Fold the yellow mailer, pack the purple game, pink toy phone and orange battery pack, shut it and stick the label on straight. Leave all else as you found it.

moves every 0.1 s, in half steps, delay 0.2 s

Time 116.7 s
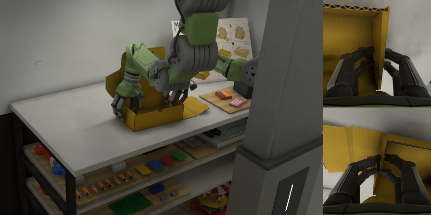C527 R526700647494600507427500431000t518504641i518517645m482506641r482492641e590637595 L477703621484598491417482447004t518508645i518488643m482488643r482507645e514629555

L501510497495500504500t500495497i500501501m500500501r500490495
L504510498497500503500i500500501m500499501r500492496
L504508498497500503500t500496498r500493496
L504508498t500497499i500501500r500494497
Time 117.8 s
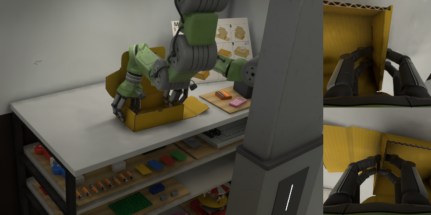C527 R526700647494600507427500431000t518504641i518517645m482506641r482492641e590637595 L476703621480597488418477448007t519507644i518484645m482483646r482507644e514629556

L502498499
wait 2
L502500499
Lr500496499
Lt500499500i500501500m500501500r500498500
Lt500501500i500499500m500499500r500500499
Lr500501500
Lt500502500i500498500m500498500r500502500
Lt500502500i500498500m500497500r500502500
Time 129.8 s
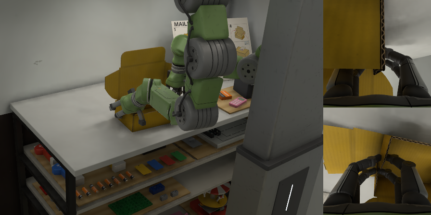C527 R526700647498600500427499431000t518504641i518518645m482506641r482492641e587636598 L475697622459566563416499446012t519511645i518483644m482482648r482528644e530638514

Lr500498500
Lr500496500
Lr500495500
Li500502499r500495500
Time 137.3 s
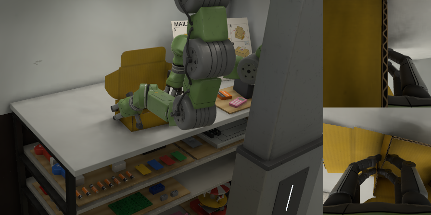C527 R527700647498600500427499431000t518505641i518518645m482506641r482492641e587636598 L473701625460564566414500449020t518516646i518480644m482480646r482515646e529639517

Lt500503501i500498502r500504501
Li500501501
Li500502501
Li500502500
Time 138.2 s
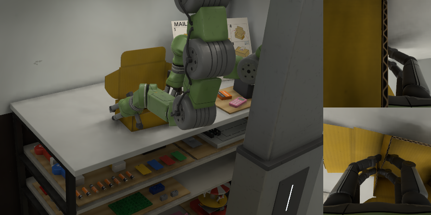C527 R526700647498600500427499431000t518505641i518518645m482506641r482492641e587636598 L474701625461565565414500449028t518522647i518478646m482478646r482522647e529639517

L497480499489498496500
L498480501488500492500
L500488500490500493500
hold
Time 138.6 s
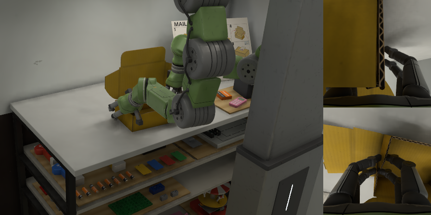C527 R526700647498600500427499431000t518504641i518518645m482506641r482492641e587636598 L473699625463571560415499448028t518522647i518478646m482478646r482522647e528638519

L503498501
hold
hold
Rt500506496i500491497m500494497r500507497 L500472500489500494500
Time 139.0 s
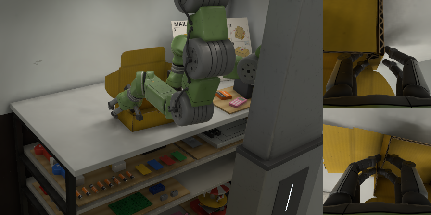C527 R526700647498600500427499431000t518504641i518518645m482506641r482492641e587636598 L473698625464574558415500447028t518522647i518478646m482478646r482522647e527638520

Rt501500500i500499500m500499500r500501500 L501444502478502486500
Rt500499500i500501500m500501500r500499500 L504444500473502484500
R502494499t500499500i500501500m500501500r500499500 L506458495470500483500
R501462497t499498500i500502500m500502500r500498500 L507466492469500481500
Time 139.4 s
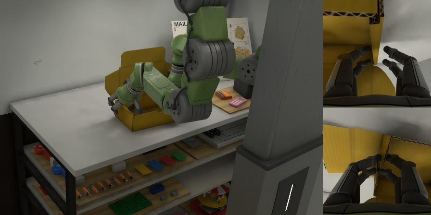C527 R526700647498600500427499431000t519503641i518519645m482507641r482491642e587636598 L473690625470583548414499448028t518522647i518478646m482478646r482522647e525636525

R501426497t500498500i500502500m500502500r500498500 L510472493471500480500
R506416499494504507500t500484503i500508501m500511503r500489503 L518478496471500480500
R514428496489510514500t500481504m500513504r500488504 L529480502470500478500
R520454495484516518500t500483504i500505501m500511504 L550486517473502475500
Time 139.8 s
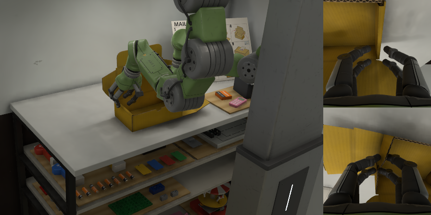C527 R527690647497600500427498431005t519500642i518522645m482509641r482489642e588634597 L475685623481593531415500448028t518522647i518478646m482478646r482522647e520632535

R524478495480518523500t500490502i500501500m500505502r500496502 L565496532477502473500
R528492498479518525500i500498500m500501501r500500501 L570510536479502474500
R534498502479516525500i500496500m500500501r500500501 L565524532480502476500
R550504517479514525500i500496501m500500501 L541550518488502484500
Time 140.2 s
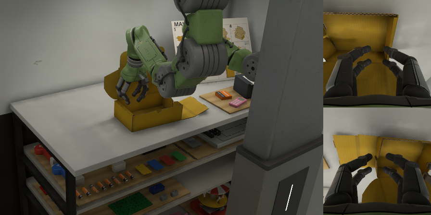C527 R531681645482598489422479442031t519480646i518527646m482521646r482478646e594633595 L487684627498599513415505448028t518522647i518478646m482478646r482522647e516626549

R563514532481510526500t500499500i500496500 L513570505
R574524545484506523500 L502566499
R579532556487502519500 L499548498
R566544567490500518500 L499542498
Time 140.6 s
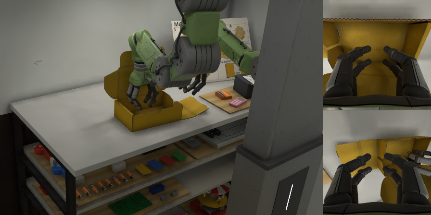C527 R542683651461589477423455454029t519478646i518523647m482522647r482478647e599634596 L494696631508600505415510449028t518522647i518478646m482478646r482522647e515627555

R547554569491500515500 L499538498
R524556557494500511500 L499522498
R507550539498500505500
R496540515501500502500 L502506495
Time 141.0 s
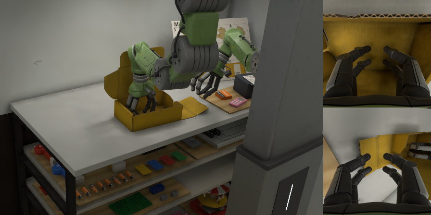C527 R554695666449580469431440459028t519478646i518522646m482522647r482478647e599634610 L494704631508600506415510449027t519521646i518478646m482478646r482521646e514628555

R491532500
R492518497
R497506497
Lt500502501
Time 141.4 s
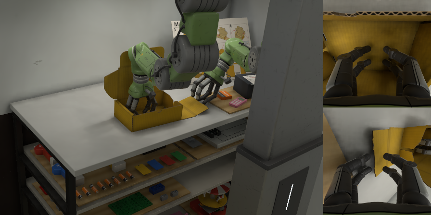C527 R553702668448579469432439459028t519478646i518522646m482521647r482478647e599634613 L494704631507600506415509449027t519521646i518478646m482478646r482521646e514628555

Lr500501500
hold
hold
R500498496
hold
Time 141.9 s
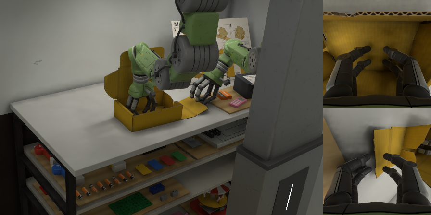C527 R553702668448580470432440459028t519478646i518522646m482522647r482478647e599634613 L494704631507600506415509449027t519521646i518478646m482478646r482522646e514628555

Lt500502501
hold
R499498498 Lt500503501
hold
L500512496
L500520496
L502524495t499503502
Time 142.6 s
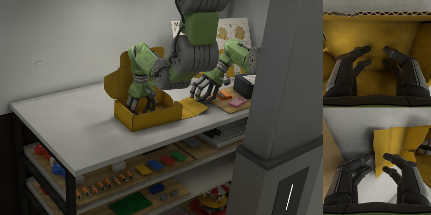C527 R553702668448580470432440459028t519478646i518522646m482522647r482478647e599634613 L494704631507600506415509449027t519521646i518478646m482478646r482522646e514628555

L502524495t499503502i500501500r500501501
Lt500499500i500506498m500506498r500496499
Lt500495499i500512496m500511497r500491497
Li500510497r500491498
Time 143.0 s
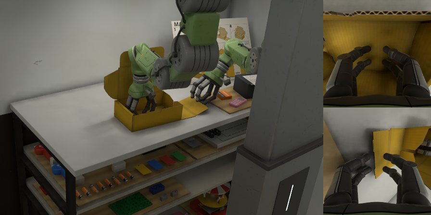C527 R553702667448580470432440459028t519478646i518522646m482522647r482478647e599634613 L494705631506600505415508449025t519520645i518479646m482478646r482520645e514628556

Lm500505499r500494499
Lt500500502i500499501m500500501r500500501
R497500497495500504500 L508518494t500505503i500495502m500496502r500505502
R485500496492498512500 L508520494t500507504i500494502m500495502r500507503
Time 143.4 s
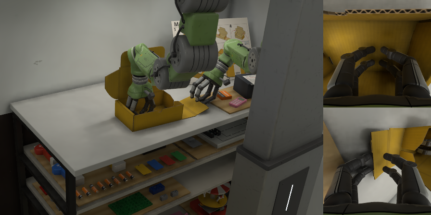C527 R553702668448580470432440459028t519478646i518522646m482522647r482478647e599634613 L493706631507600505414509449007t519512642i518489643m482487644r482511643e514628556

R477500493493498514500 L506522495i500494502m500495501r500507503
R473500488494498507500 L506524493t500507504r500507503
R476492487497500503500 Li500496501m500496501r500507503
R482480490496500506500 Li500496501r500508503
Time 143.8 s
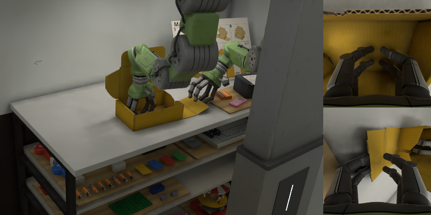C527 R550702666443574466437433461028t519478646i518522646m482522647r482478647e598634615 L494705631507600506414509449013t519514642i518485645m482483645r482512643e514628556

R488464492492500512500 Li500495501
R486448493491500515500 Lt500507504m500498501
R479438488490500516500
R467434482487500519500t500501501
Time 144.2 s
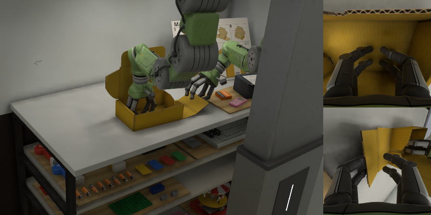C527 R546696664438569463441428464029t519478646i518522646m482521647r482478647e598633614 L494705631507600506414509449016t519514642i518482645m482482646r482513643e514628556

R458436475486500522500 Li500498501m500498501
R452442472486498522500 Lr500508503
R446452468488498521500
R443464467487500519500t500502499
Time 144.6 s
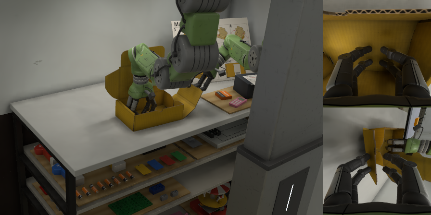C527 R538681659429556458452417470029t519477648i518522646m482521647r482477647e598632612 L494705631507600506414509449017t519514643i518481645m482481646r482513644e514628556

R445478466487500519500
R446486470489500518500
R453494473492500512500t500499500
R463500477496500506500r500502499
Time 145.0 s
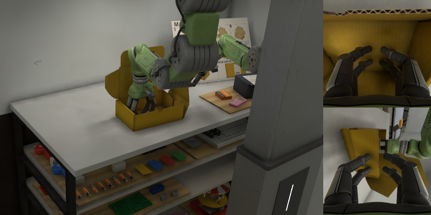C527 R526674652423542453464409478027t519479647i518522646m482521647r482477647e596633609 L494705631507600506414509449017t519514643i518481645m482481646r482513644e514628556

R469508481
R470514483r500501500
R482516490
R507520506501500497500r500499500
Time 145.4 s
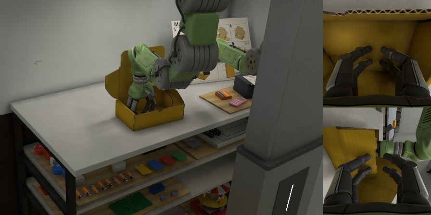C527 R519674647421538452468407480028t519478647i518522646m482521647r482479646e594633608 L494705631507600506414509449017t519514643i518481645m482481646r482513644e514628556

R525524515502500495500
R528526518504500494500
R523528516507500490500t500497501
R517532514509500487500t500496501
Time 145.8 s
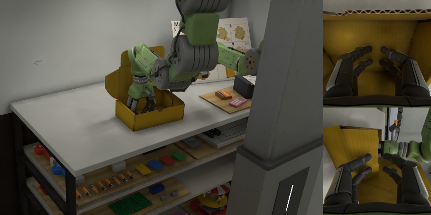C527 R521678649422540452466408479026t519480646i518522646m482521647r482478646e595633609 L494705631507600506414509449017t519514643i518481645m482481646r482513644e514628556

R507532506511500482500t500495501
R497528497513500476500t500493502
R487524491518500472500r500499501
R483522488519502469500t499490503r500495502
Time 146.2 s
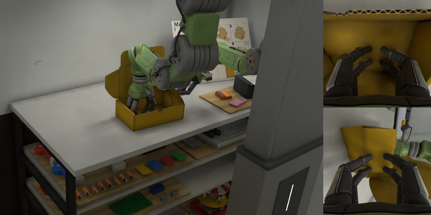C527 R525684651427551455457414473023t519483645i518522646m482522647r482481645e595633609 L494705631507600506414509449018t519515643i518481646m482481646r482514644e514628556

R483522488518502467500t499486505r500492504
R483526488518500467500t499483506r500489505 L503528492
R484534490519500469500t499480506r500487505e492508482
R484542490516500473500t499477507r500484506e491510484 L503530492
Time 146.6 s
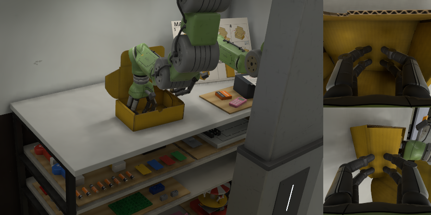C527 R523686651440572464439431462018t519488642i518523646m482522647r482487643e593633604 L494705631506600506414509449019t519515643i518480646m482480647r482515644e514628557

R487550491514500474500t499474508r500481506e491510489
R490558492513500472500t499471509r500478507 L501530493498498496500
R490566492514498469500t499468509r500474508
R487576491515498466500t499464509r500471509 L501532493
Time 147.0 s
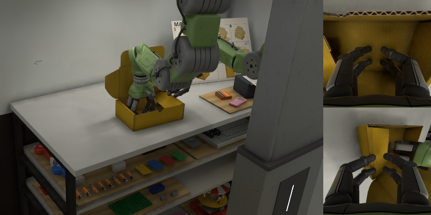C527 R522688650456587476426450454015t519491641i518522646m482522647r482490641e591634602 L494705631506600507414509449019t518515643i518480646m482480647r482515644e514629557

R493506510498500501500t499462510i500498500m500499500r500469510 L493506508499500498500
Rt498459511r500465511
Rt498465507r500470506 L495508509m500499500
Rr500475504
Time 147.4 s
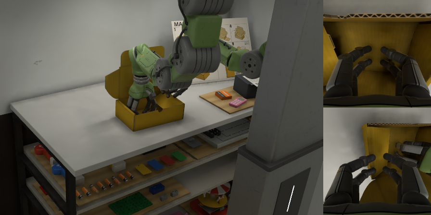C527 R521686651464591481422459452025t519480645i518521646m482521647r482480647e589633603 L493705632507600506415509449020t519516644i518480646m482480647r482517645e513629558

Rt498473504 L503510497500500500500
Rt498475504r500479503 L501510497
Rt498477504r500481503
R504534494t498479503r500483502
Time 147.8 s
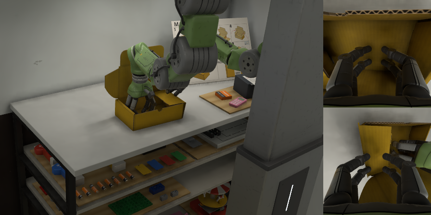C527 R520685652464591481423459452028t519476647i518520646m482521647r482475648e589632603 L493705632507600507415509449021t519517645i518480646m482479647r482518645e514629557

Rt498482503r500485502
Rt498485502r500489501
Rt499501500i500497499m500496499r500505499
Rt500512497i500492497m500491497r500517495
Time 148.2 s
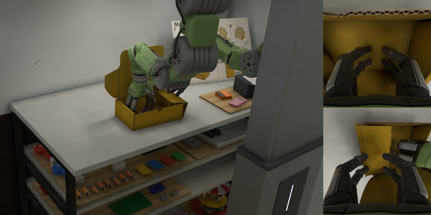C527 R521686652464592481422460452034t518470648i518520646m482521647r482469649e589632603 L493705633506600506414509449022t519518645i518480646m482479647r482519646e514628558

Rt500513497i500492498r500518496
Rr500512497
Rt500499501m500499499r500504499
Rt500497502i500498499m500499499r500501500
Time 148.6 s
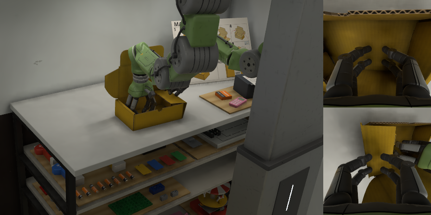C527 R521688652464591480422459452008t518489642i518513644m482513644r482488643e590633603 L493705633506600506415508449022t519518645i518480646m482479647r482519645e514629557

Ri500498498m500498499r500501500
Rt500494503i500500499m500500501r500498502
Rt500492504i500503502m500503502r500495503
Rt500491504i500505502m500504502r500493503e501492497 Le500490500
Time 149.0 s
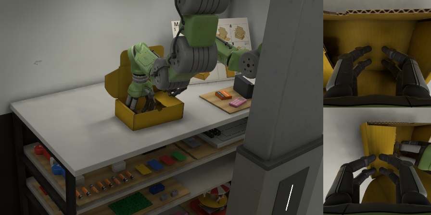C527 R521688652463591480423458452003t518491641i518511643m482511643r482491642e590633603 L493705633507600506415509449021t519517645i518480646m482479647r482518645e514629557

R502494495t500490504i500505502m500504501r500492503
R502472495t500489504i500506501m500506501r500490503
R514458502496498502500t500489503i500508501m500508501r500490502
R532454512493498508500i500507502m500507502
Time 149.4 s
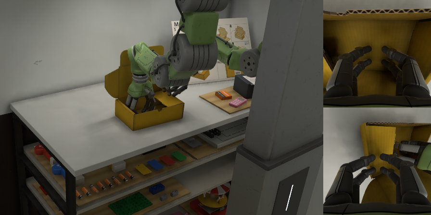C527 R521687651463591480423458452014t518485644i518515645m482515645r482485645e590631602 L493705633507600506415509449021t519517645i518480646m482479647r482518645e514627558

R553472520489498514500i500506502m500505501r500495501
R569492525484496518500i500503501
R571512525483496521500
R563524522487498519500
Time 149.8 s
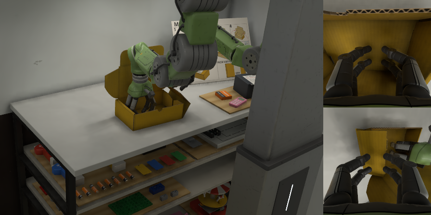C527 R532679655456585472428448454031t518477646i518524647m482523647r482477646e594630604 L493705633507600506415509449022t519517645i518480646m482479647r482518645e514627558

R541522512492500510500
R515510504497500503500
Ri500499499
hold
